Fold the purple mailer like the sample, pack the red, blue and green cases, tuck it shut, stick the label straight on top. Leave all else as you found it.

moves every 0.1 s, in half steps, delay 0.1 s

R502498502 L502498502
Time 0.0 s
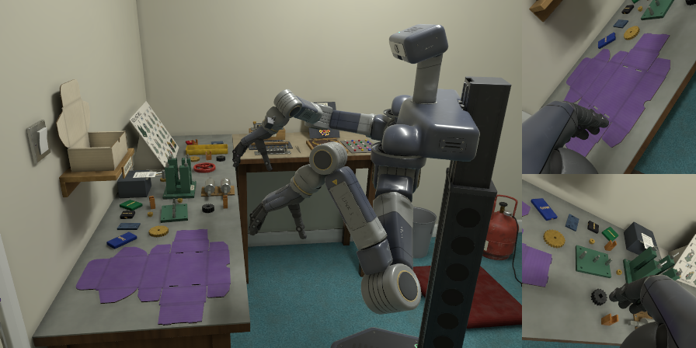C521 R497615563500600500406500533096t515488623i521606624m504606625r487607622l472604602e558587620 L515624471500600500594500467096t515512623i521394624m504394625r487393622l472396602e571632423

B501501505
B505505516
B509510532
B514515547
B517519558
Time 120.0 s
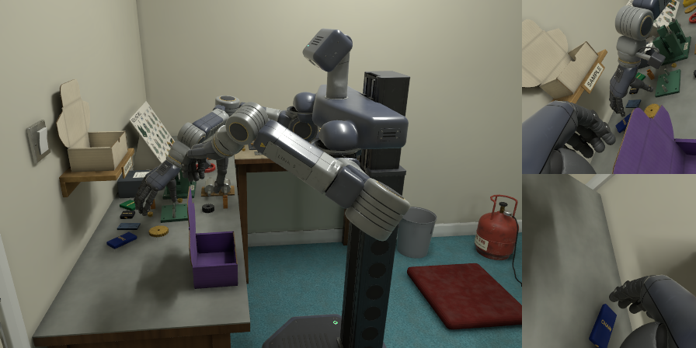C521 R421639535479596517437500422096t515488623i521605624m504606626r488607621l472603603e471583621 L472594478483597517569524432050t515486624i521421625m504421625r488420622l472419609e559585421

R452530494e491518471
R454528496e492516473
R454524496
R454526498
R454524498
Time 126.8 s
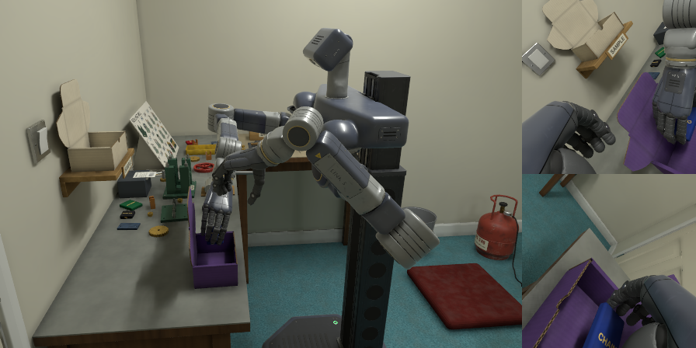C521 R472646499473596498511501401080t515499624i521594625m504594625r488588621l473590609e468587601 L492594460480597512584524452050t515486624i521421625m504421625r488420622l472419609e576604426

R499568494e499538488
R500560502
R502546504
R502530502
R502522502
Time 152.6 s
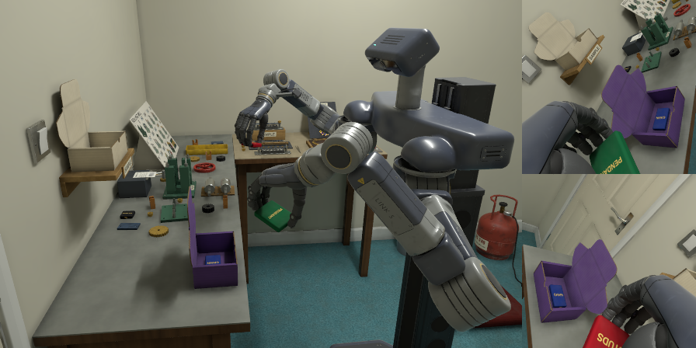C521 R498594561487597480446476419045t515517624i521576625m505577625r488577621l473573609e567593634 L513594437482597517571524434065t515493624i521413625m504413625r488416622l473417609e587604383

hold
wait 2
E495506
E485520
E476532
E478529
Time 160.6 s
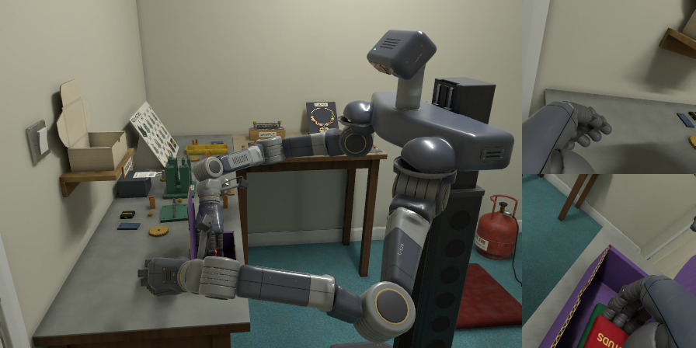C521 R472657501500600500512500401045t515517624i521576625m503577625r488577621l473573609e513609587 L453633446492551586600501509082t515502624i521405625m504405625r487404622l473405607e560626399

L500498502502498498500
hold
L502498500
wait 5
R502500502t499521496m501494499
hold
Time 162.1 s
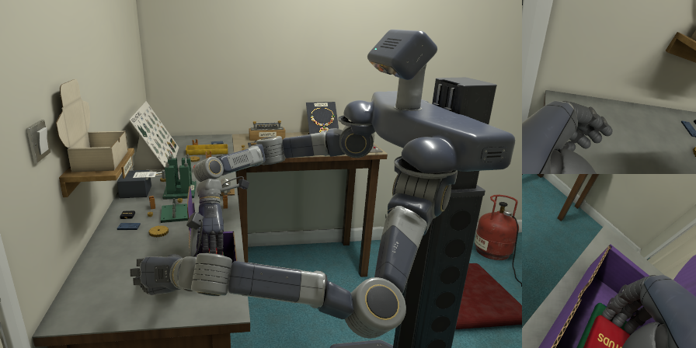C521 R472657501500600500512500401045t514517624i521576625m504577625r488577621l473573609e513609587 L446633450490550586599499512066t515494625i521413626m504412626r487412622l473414609e553624403

L515498556t500499500i500501500m500501500r500505500l499502500e504506500
L535500543t500492500i500504500m500502500r500504500l500502500e521510490
Rt502521496 L547500526t500497500m500503500e534512484
L554500521t500497500r500501500l500501500e540514483
L555498527t501494499i500505499m500504499e536514486
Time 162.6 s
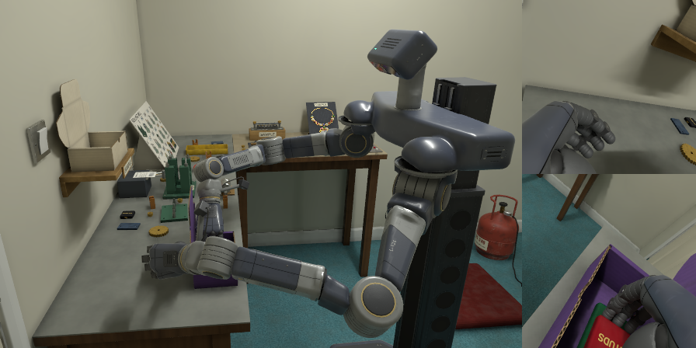C521 R472658501500600500512500401045t514517624i521576625m504577625r488577621l473573609e513609587 L453633462490550586599499512049t514484624i521421626m504420626r487421622l473419609e559627400

L548498540t501501500i500501500m500501500e527510491
L536498549500500500500e513504495
L524500553t502507501
L512502554t503508501
L502502547t503507501
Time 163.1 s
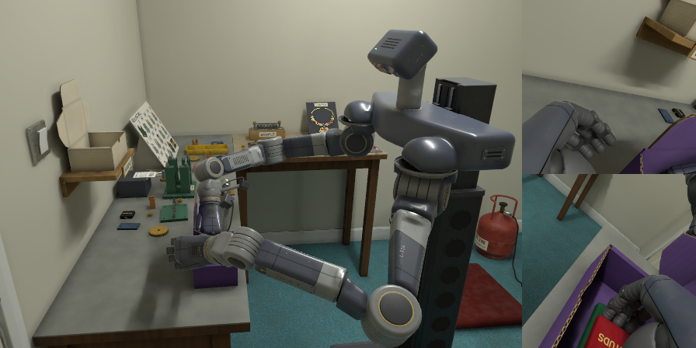C521 R472658501499600500512500401045t514517624i521576625m504577625r488577621l473573609e513609587 L462633472489550586599500512046t514483624i521422626m504422626r487421622l472419609e562628399

L501502528
hold
L500500502
hold
Lt501499500
hold
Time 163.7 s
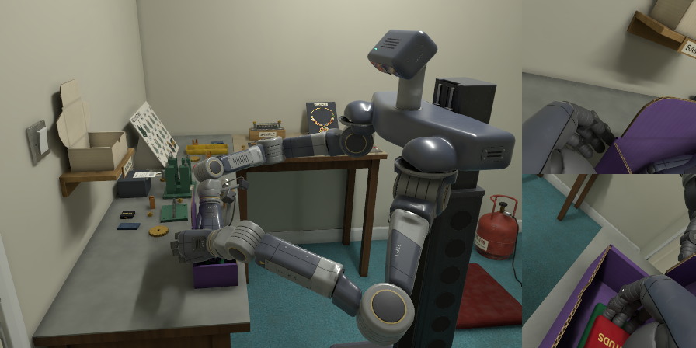C521 R472658501500600500512500401045t514517624i521576625m504577625r488577621l473573609e513609587 L462633477490550586599499512051t515488625i521422626m504422626r487421622l472419609e561628400

L500498504t500495500i500505500m500506500r500505500l500505500
L497500508
L497500512t500495500i500505500m500506500r500505500l500505500e492494501
L497500512t500500499i500506500m500506500r500505500l500505500e492492501
L497500512i500505500m500506500r500505500l500505500
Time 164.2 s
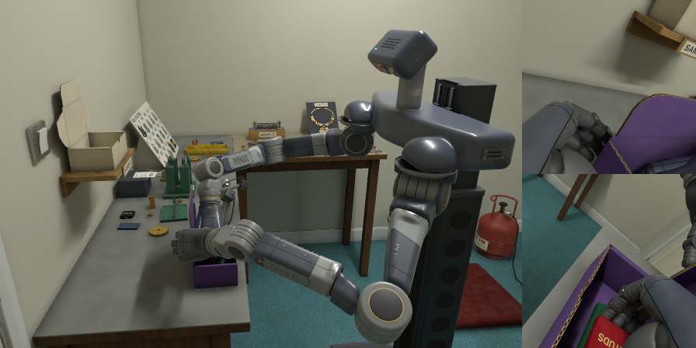C521 R472658501500600500512500401045t514517624i521576625m504577625r488577621l473573609e513609587 L462633479490550586599499512040t515484625i521429626m504429626r487427622l472425609e559627400

L497500512t500501500i500506500m500506500r500505500l500505500
Rt503521496r499498500 L498500514i500506500m500506500r500505500l500505500
L499500512i500506500m500506500r500505500l500505500
L497498510i500506500m500506500r500505500l500505500
L495498507i500506500m500506500r500505500l500505500
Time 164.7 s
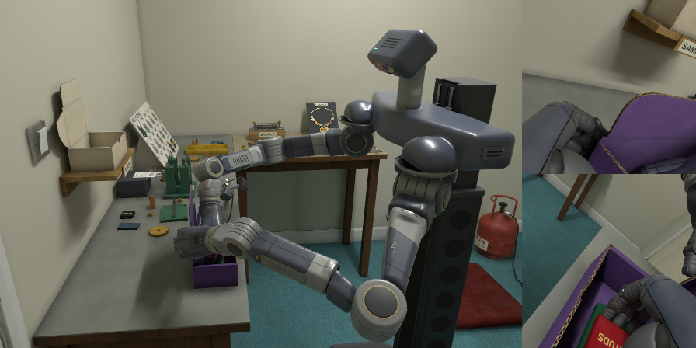C521 R472658501500600500512500401045t514517624i521576625m504577625r487577621l473573609e513609587 L461633481490550586599499512032t515486625i521438626m504438626r488435622l472433609e558627401

L495500509i500506500m500500499r500505500l500505500
L497500510i500506500r500505500l500505500
L497500506t501495499i500502499m500502499r500507500l500507500
L496500503t501482497i499506497m501506499r500508500l500508500
L496498502t502470493i499511494m501509497
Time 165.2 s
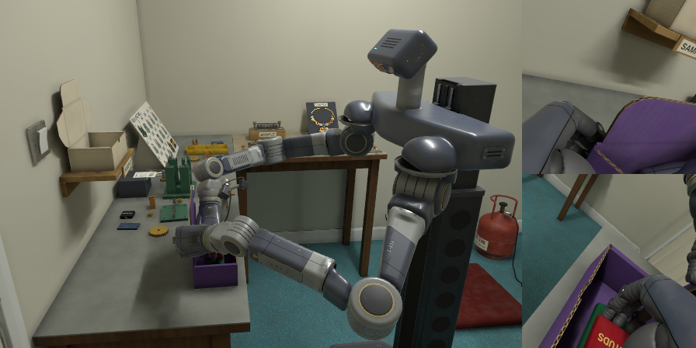C521 R472658501500600500512500401045t515517624i521576625m504577625r487577621l473573609e513609587 L459633483490550586599499512023t515481624i521444625m504442625r487444622l472443609e556626402

L498498500t503467490i499515493m501509496r501506498
Lt502479494i499514494r501508496
L500498500t501489497i499513496m500505499r501508496l501503500
Lt501488497i499513496m500506499r501507497l501504500
L502500500t502484494i500514494m500507498
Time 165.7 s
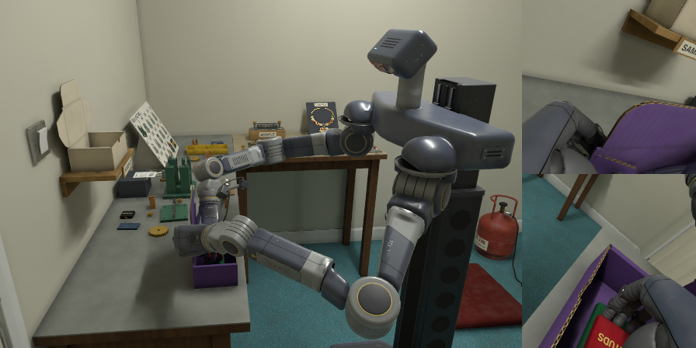C521 R472658501500600500512500401045t515517624i521576625m504577625r487577621l473573609e513609587 L458633483490550586599500512003t515467622i520450624m505448623r487449621l472447609e556626402

Lt502479492i500515493m500507497r501506497
Lr501506497l500502499
Lt503475491i500518493m500510497
hold
hold
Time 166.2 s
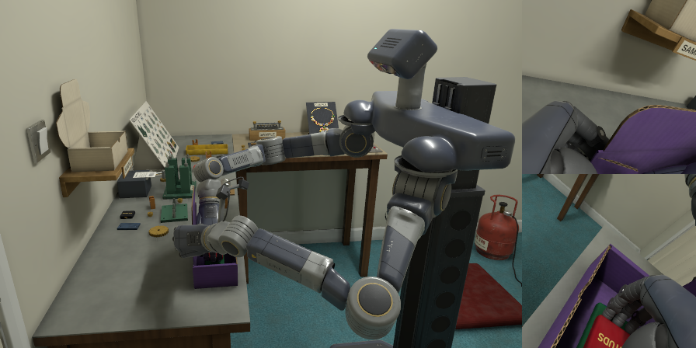C521 R472658501500600500512500401045t515517624i521576625m504577625r487577621l473573609e513609587 L459633483490550586599500512002t515469623i520452625m502451625r488450621l472450609e556626402

R502500500500500500500
Lt503472489m503508495r501504498
Rt502521496r501497500
hold
R502498500
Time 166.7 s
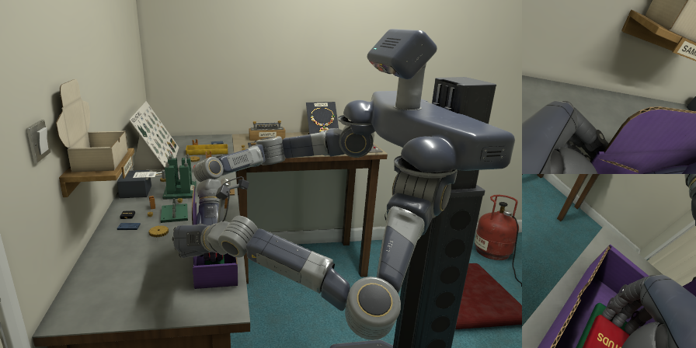C521 R472657500500600500512500401045t515517624i521576625m504577625r488577622l473573609e513609587 L458633482490550586599500512002t515470623i520453625m506452624r488451620l472450609e556626402

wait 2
Li499515493m499509495r500503499
R502500502
Rt500511498i500494499m500497499r500499500
Rt500499500i500499500m500499500r500499500 L502504502
Rt500498500i500501500m500501500r500502500l500502500 L502508504500500500500t502473490m499510494l501501500
Rt500498500i500503500m500503500r500503500l500503500 L502510504
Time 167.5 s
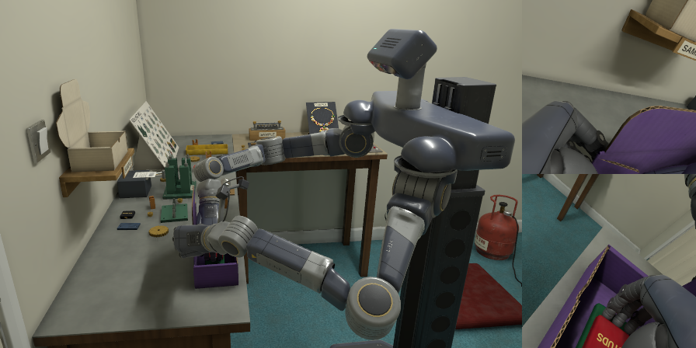C521 R472657500500600500512500401048t515514624i521577625m504577625r488577622l473573609e513609587 L458633482489550586599500512002t515470623i521453625m505452624r488451621l473451609e556627402

R504490502t500497500i500504500m500505500r500505500l500505500
R505474507t500495500i500505500m500505500r500506500l500507500
R510452517500502498500t500497500l500510500
R518432530497506496500m500502500
R518440530497508496500e510476533
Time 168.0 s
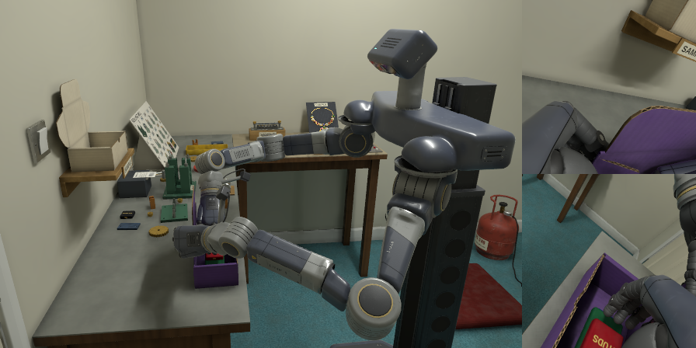C521 R475648504501600499510499400058t515510624i521583625m504583625r488584622l473585609e514606591 L458633482489549586599500512002t515470623i521453624m504452624r488451621l473451609e556627402

R510470517
Lt501472489i498513493m501510493r500502499l499501500
R500500500 L502510502
hold
Li497512495
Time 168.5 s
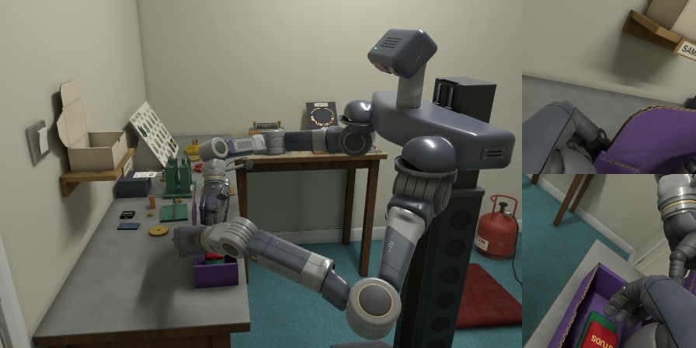C521 R476644506502600499508498400058t515510624i521583625m504583625r488584622l473586609e515604594 L458633482490549586599500512002t516470623i523453624m506452624r488451620l472451609e556627402

R501496506498502498500t500505500i500495500m500496500r500496500l500496500
R502476532493512493500i500498500m500499500r500495500l500495500 L502510504t500473490i498514493m499511493l501501499
R502456563488522486500t500511499i500495500m500497500 L502512504i502516493m498507497
R501454575486528482500t500502500i500499500m500499500e535502557 L503514504
R496464570486530480500t500508500i500495500m500496500e536504551 L503516504
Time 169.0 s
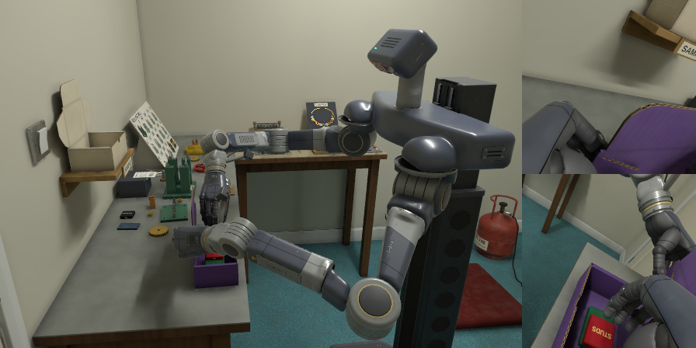C521 R476638514509599492496492400047t515518624i521579625m504581625r488579622l473581609e518604600 L458633482489549586599500512002t516469623i520453625m503452624r488451621l473451609e556627402

R491476561484530480500t500497500i500500501m500498500e533512540 L502518504t499473490i499516492m502509495
R487488557484528480500i500501500e532516534 L502520504
R485494555486528480500 L502520504
R483494554486528480500 L502522504
R483494554486528482500 Lt497473490m503510494r500501500l499500500
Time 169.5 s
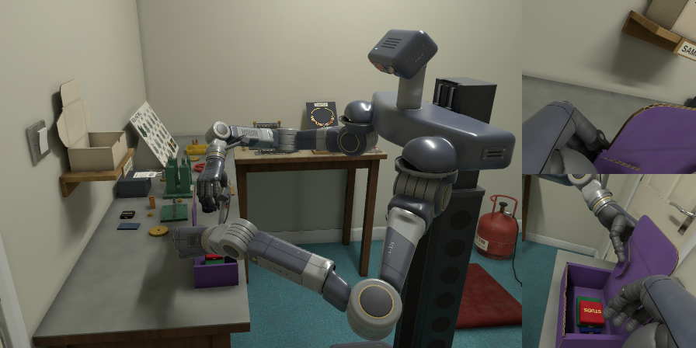C521 R473632531523593472464481409048t515516624i521579625m504578625r488579622l473581609e530609613 L459634482489549586599501512002t517470624i521453624m502452624r488451620l474452608e556628403

R485496555486530482500 Lt502471488i498515493m502507497r500502499
R486496553486530480500e531508524
R484494550486528480500
R479496542486528482500
R476500529484528482500
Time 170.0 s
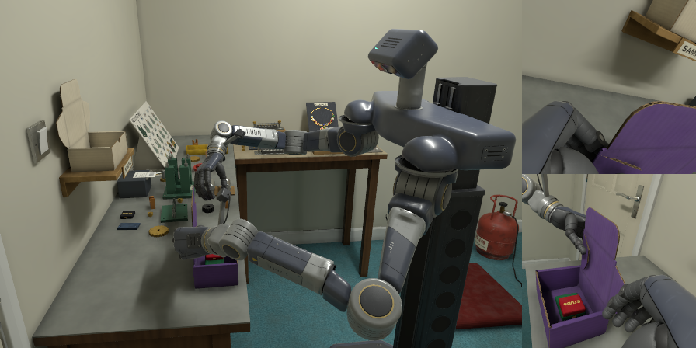C521 R469631544528583452437479425048t515516624i521579625m504578625r488579622l473581609e538612618 L458634482489549586599501512002t518469623i520453625m503452625r487451620l473451609e556628403

R468502514486528482500
R462504501486530480500
R459506493486530482500
R459506491486528482500e493508491
R457506489486528482500e491500493
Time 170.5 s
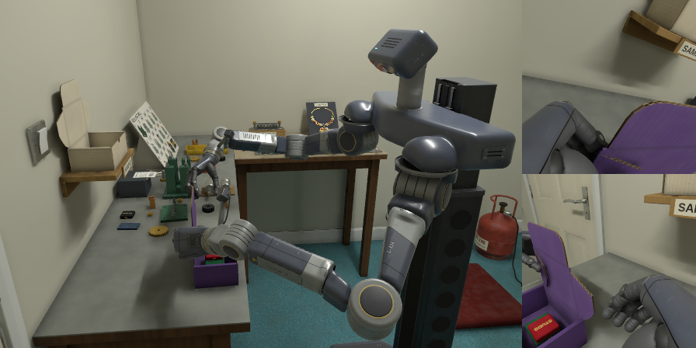C521 R458631544526571434416483448048t515516624i521579625m504578625r488579622l473581609e538616617 L458634482489549586599501512002t518469623i520453625m503452625r487451620l473451609e556628403

R457506489486530482500
R459506491484530482500
R459506491484530482500
R459506489486530482500
R460506485486528482500
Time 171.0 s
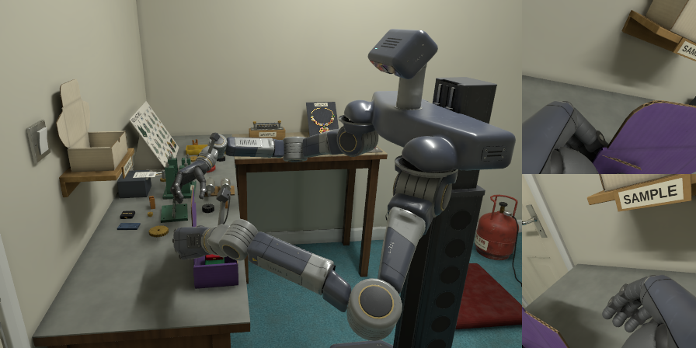C521 R446632541517556419403494476048t515516624i521579625m504578625r488579622l473581609e536617614 L458634482489549586599501512002t518469623i520453625m503452625r487451620l473451609e556628403

R459506469490522487500
R464504451493514491500e469490476
R479500439497508496500e470486478
R500500437e482490486
R522500450
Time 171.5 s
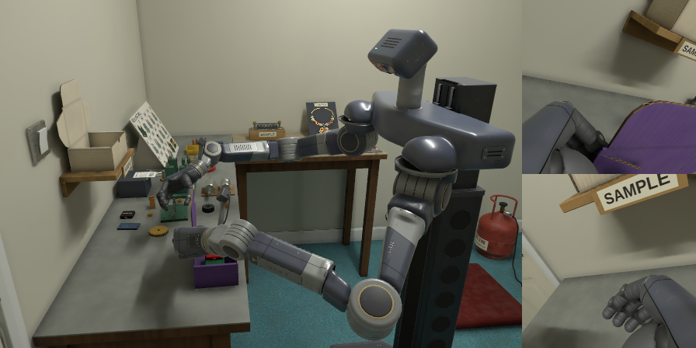C521 R439633528511550414401500488048t515516624i521579625m504578625r488579622l473581609e530616610 L458634482489549586599501512002t518469623i520453625m503452625r487451620l473451609e556628403

R538498468500500500500
R548498488
R553500494
R552502486t500499501
R547502476t500498501e514488518
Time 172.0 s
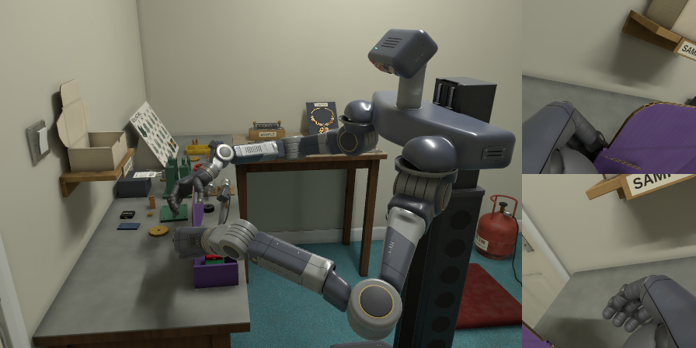C521 R451633523510550414401500488045t515518624i521579625m504578625r488579622l473581609e536616615 L459634482489549586599501512002t518469623i520453625m503452625r487451620l473451609e556628403

R539500464t500496501
R530502455t500494501
R520502452t500494500
R509502457t501495500
R503502474
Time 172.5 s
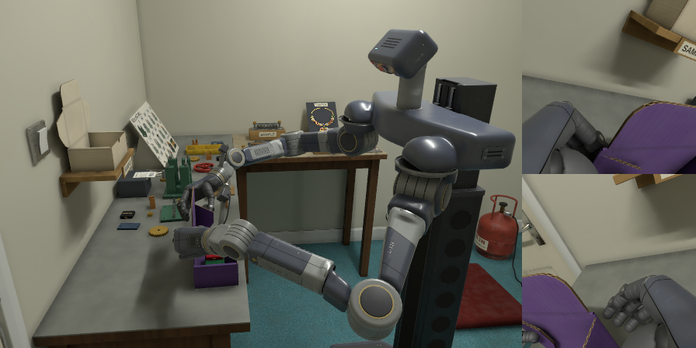C521 R458633512511550414401500487050t514514624i521579625m504578625r488579622l473581609e533611615 L458634482489549586599501512002t518469623i520453625m503452625r487451620l473451609e556628403

hold
Rt502500500
hold
Rt502501500
Rt502502500
R498500500
Rt502503500
R498500498t502503500
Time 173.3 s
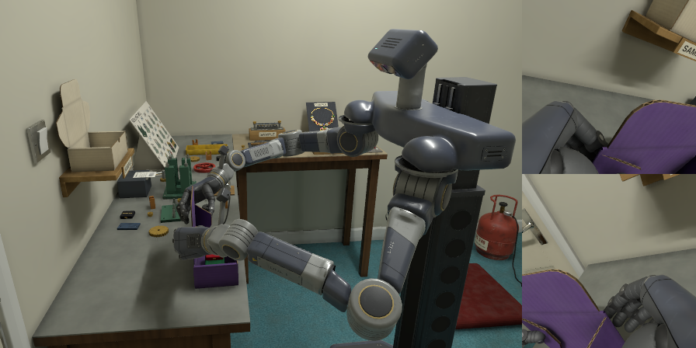C521 R458634511511550414401500487051t515513624i521579625m504578625r488579622l473581609e533611615 L458634482489549586599501512002t518469623i520452625m503452625r487451620l473451609e556628403

hold
Rt502504500
hold
R500500498t500501500i500495500m500495500r500495500l500495500
R499500494
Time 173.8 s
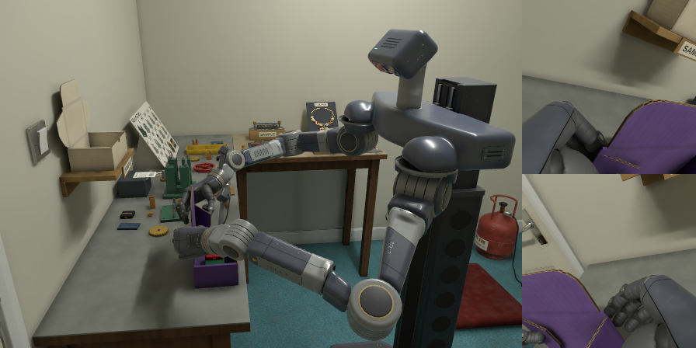C521 R458634510511550414401500488049t515514624i521578625m504577625r488578622l473580609e532611614 L458634482489549586599501512002t518469623i520452625m503452625r487451620l473451609e556628403

R499500490i500495500m500495500r500495500l500496500
R499500488i500495500m500495500r500494500l500496500
R499500488i500495500m500495500r500494500l500495500
R499500490t501500500i500495500m500495500r500494500e491488495
R499502490i500495500m500495500r500494500l500495500
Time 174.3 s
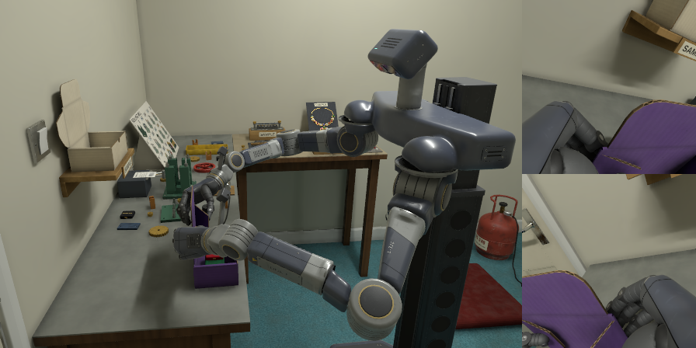C521 R458633508511550414401500487040t514514624i521569625m504569625r488568622l473572609e531609613 L458634482489549586599501512002t518469623i520452625m503452625r487451620l473451609e556628403

R499502488i500495500m500495500r500494500l500495500
R499500490i500495500m500495500r500494500l500495500
R497500492i500495500m500495500r500494500l500495500
R497500494i500495500m500495500r500494500l500495500
R497500494i500495500m500495500r500494500l500495500
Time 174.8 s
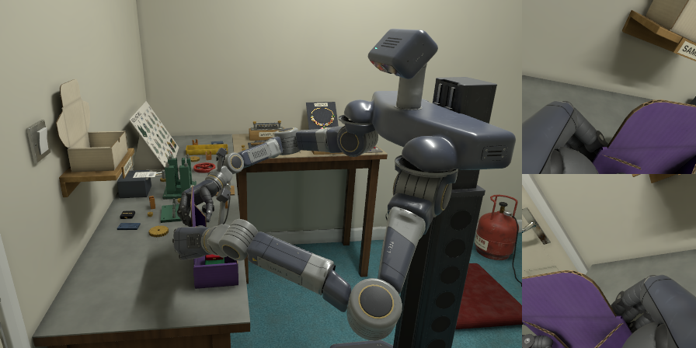C521 R457634505511550414401500487033t515513624i521561625m504561625r488559622l473564609e529608612 L458634482489549586599501512002t518469623i520452625m503452625r487451620l473451609e556628403

R497500494i500495500m500495500r500494500l500495500
R497500496i500495500m500495500r500494499l500495500
R496498498i500495500m500495500l500495500
R496500500i500494500m500495500l500495500
Rt501511499i500497499m500499499r500499500l500493500
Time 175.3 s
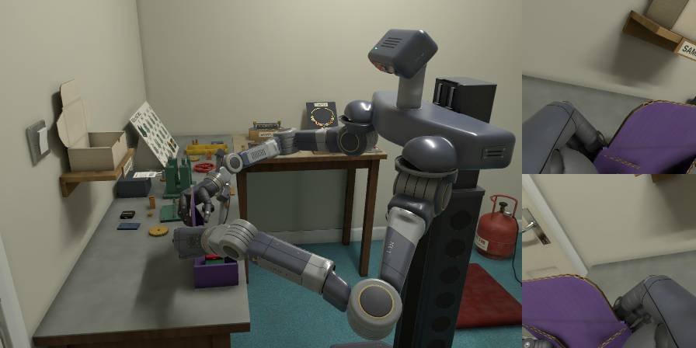C521 R456634504511550414401500487026t515513624i521554626m504553626r488552621l473556609e528608611 L458634482489549586599501512002t518469623i520452625m503452625r487451620l473451609e556628403

Rt501522497i499494497m500498498r500499499
Rt501521497m500498498r500499499
Rt501514498i500496498r500498499
Rt501510498i500490497m500495499r501497499l500498500
Rt501511497i499488495m500494498r500499500
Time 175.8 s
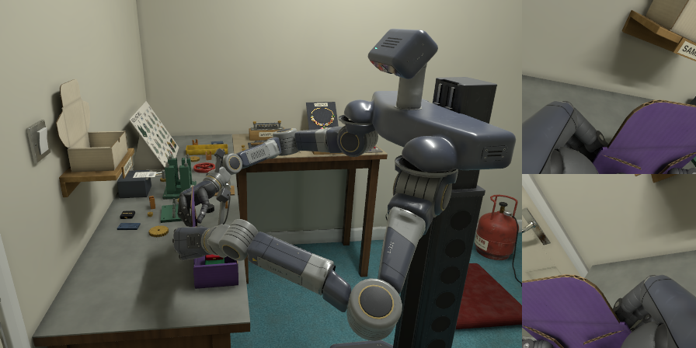C521 R456634504511550414401500487005t516530623i521550624m504551624r488551621l473551609e528608611 L458634482489549586599501512002t518469623i520453625m503452625r487451620l473451609e556628403

Rt501514496i499488495m500494498r500499499
Rt501515495r500499499
Rt502517494i499488494m501495497r500498499
Rt502522493i497485494m501490497r500499500
R502498500t501523493i495484493l500498499 L503518504
